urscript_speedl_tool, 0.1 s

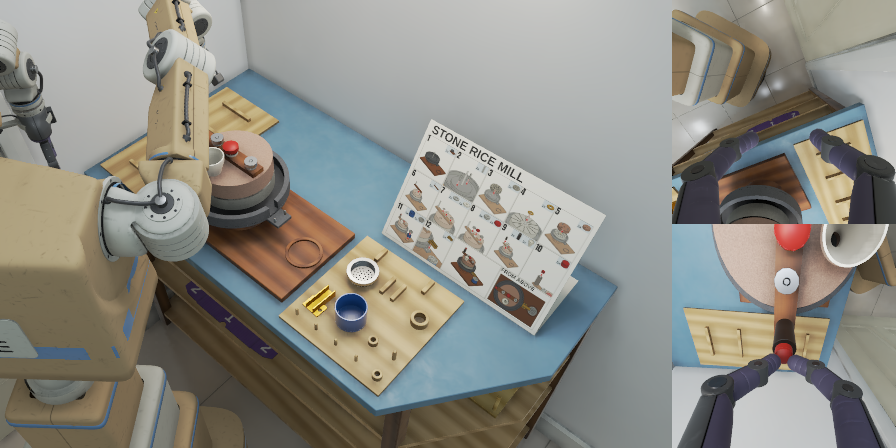R -318 942 1150, -16 98 13, -65 0 -76, 6, tips 0 -11 146, 0 11 146. L -589 975 989, 0 100 0, -45 0 89, 50, tips 0 34 146, 0 -33 147. Base. Camera 1229, 0 77 64, 100 0 0

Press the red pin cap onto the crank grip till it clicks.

speedl(in_tool([0.001, 0.002, 0.036, 0.00, 0.00, 0.00]), a=5) # right
rq_move(240) # right
set_thumb([0.000, 0.000, 0.000]) # right
set_index([0.000, 0.000, 0.000]) # right
speedl(in_tool([0.000, 0.000, 0.000, 0.00, 0.00, 0.00]), a=5) # left
rq_move(153) # left
set_thumb([0.000, 0.000, 0.000]) # left
set_index([0.000, 0.000, 0.000]) # left
set_base([0.000, 0.000, 0.00])
